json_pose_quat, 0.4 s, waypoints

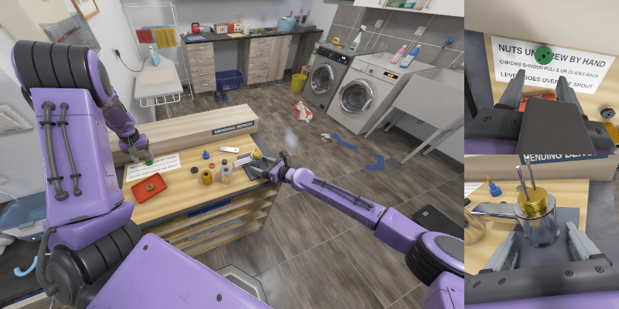R 581 117 41, 33 86 -39, 93 -36 0, 78. L 355 594 74, -1 0 -100, 71 -71 -1, 54. Base. Head 26 48. Camera 116 33 611, 60 29 -74, 44 -90 0
{"right": {"position": [0.581, 0.117, 0.041], "rotation": [0.313, -0.687, -0.473, -0.454], "gripper": 0.078}, "left": {"position": [0.355, 0.594, 0.074], "rotation": [0.002, -0.924, -0.383, 0.003], "gripper": 0.054}, "base": [0.000, 0.000, 0.000], "head": [0.452, 0.838]}

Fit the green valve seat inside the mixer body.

{"right": {"position": [0.581, 0.116, 0.024], "rotation": [0.305, -0.693, -0.481, -0.442]}, "left": {"position": [0.375, 0.615, 0.046], "rotation": [0.001, -0.915, -0.404, 0.000]}}
